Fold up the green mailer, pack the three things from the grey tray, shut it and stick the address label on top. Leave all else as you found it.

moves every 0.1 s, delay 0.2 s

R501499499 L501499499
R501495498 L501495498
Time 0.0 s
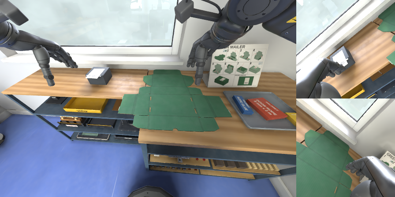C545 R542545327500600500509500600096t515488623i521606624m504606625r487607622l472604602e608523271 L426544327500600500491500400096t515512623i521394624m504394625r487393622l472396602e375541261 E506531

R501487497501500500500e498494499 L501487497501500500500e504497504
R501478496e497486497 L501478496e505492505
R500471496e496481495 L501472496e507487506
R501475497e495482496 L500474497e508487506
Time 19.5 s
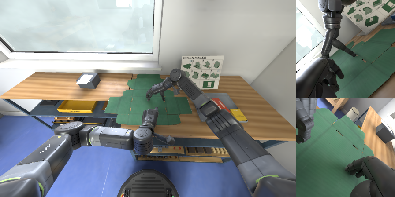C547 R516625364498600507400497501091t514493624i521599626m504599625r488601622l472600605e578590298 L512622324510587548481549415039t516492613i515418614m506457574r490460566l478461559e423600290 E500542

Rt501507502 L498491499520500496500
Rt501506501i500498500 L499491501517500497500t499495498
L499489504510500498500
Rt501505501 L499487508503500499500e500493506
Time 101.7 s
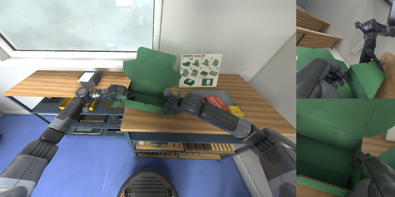C547 R522616336451587500520511597081t501533625i521636604m504622613r488631604l469625583e610590278 L470606348578561513439579498036t515478624i521428626m504427625r488427622l473425609e400602271 E500542

R498500499499497492500e493492512 L495483499
R498500499499497493500 L493475499
R498500499499497495500 L491467499e488485502
R498500499499498496500 L489460498
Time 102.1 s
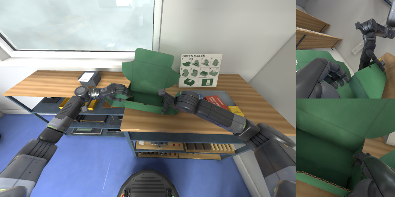C547 R522616336462592497517510598081t501533625i520637603m505622613r488631604l469625583e607588283 L468602348578561513439579498036t515479624i521428626m504427625r488427622l473425609e398600271 E500542

R499500499499499497500 L488459499
L487463499
L488471499
L493484498
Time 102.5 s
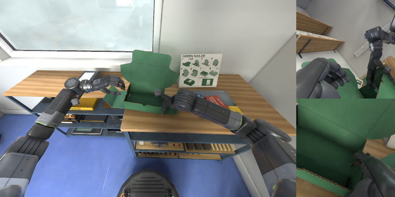C547 R521616336468594496515510598081t501533625i520637603m505622613r488631604l469625583e605587285 L463585348578561513439579498036t515479624i521428626m504427625r488427622l473425609e393593273 E500542

hold
hold
L506500502500501506500t500502500i500498499m500498500r500498500l500498500
L512500504500502512500t500508500i500492499m500493500r500493500l500492500
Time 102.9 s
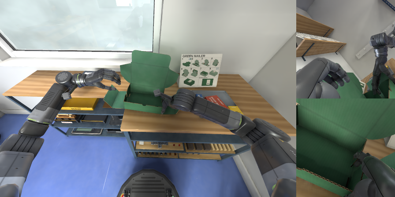C547 R521616336468594496515510598081t501533625i520637603m505622613r488631604l469625583e605587285 L461581347578561513439579498036t515479624i521428626m504427625r488427622l473425609e392592273 E500542

L515500505500502515500t500513501i500487500m500487501r500487500l500487500
L516500505500502515500t500517500i500484500m500484500r500486500l500487499
L515500505500502514500t500515500i500486500m500486500r500486500l500490498
L514500504500502514500e506481517
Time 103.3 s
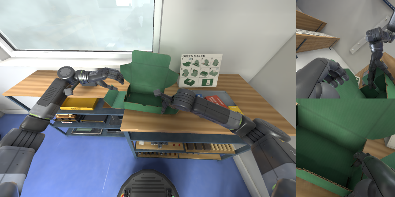C547 R521616336467594496515510598081t501533625i520637603m505622613r488631604l469625583e605587285 L465582349568573511427568499055t515488625i521418625m504418625r488418622l472414610e394586279 E500542

L514501504500502515500l500496499
L515500504500503515500t500501500l500497499
L516501505500503515500
L515500505500502514500
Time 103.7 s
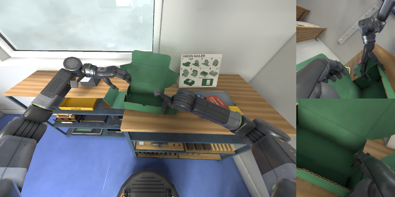C547 R521617336467594496515510598081t501533625i520637603m505622613r488631604l469625583e605587285 L470584352551585508414551502078t515500624i521407625m504407625r488407622l472406608e397579286 E500542

L515501505500502514500
L515502504500502515500
L515503504501502515500
L515505504501502514500
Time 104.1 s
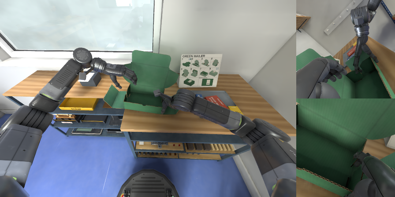C547 R521617336467594496515510598081t501533625i520637603m505622613r488631604l469625583e605587285 L475585354533594506406533505078t515500624i521407625m504407625r488407622l472405607e403573293 E500542

L515509505500503514500
L515513504500503514500
L512522503500502512500
L509532502500501509500
